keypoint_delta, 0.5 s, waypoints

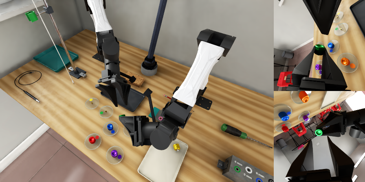R -64 476 331, 10 45 -89, 89 -44 -12, 42. L -54 502 279, -90 40 20, 44 77 46, 24. Camera 634, 0 77 64, 100 1 0

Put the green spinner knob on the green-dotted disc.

R500505493510491493509487499 L500500500496492495504508505
